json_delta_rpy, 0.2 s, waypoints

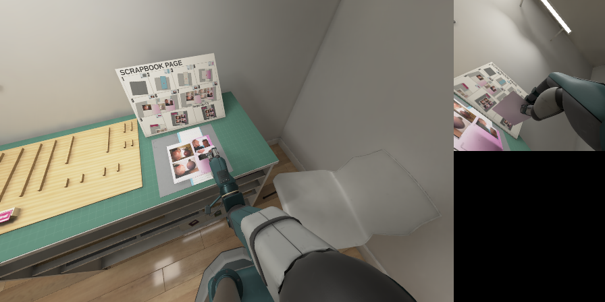R -33 562 104, -13 90 -41, -6 40 91, 0, tips 15 40 124, 21 50 125, 4 51 125. Base. Head 77 55. Camera -44 244 576, 13 56 -82, 98 -22 0

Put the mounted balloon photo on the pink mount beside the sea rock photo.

{"arm": {"position": {"x": -5.8, "y": 19.6, "z": -26.5}, "rotation": {"roll": -0.1, "pitch": 0.0, "yaw": 0.0}, "thumb": {"thumb_x": 3.1, "thumb_y": 18.8, "thumb_z": -7.8}, "index": {"index_x": -1.1, "index_y": -13.5, "index_z": -6.0}, "middle": {"middle_x": 0.4, "middle_y": -4.9, "middle_z": -3.2}}}
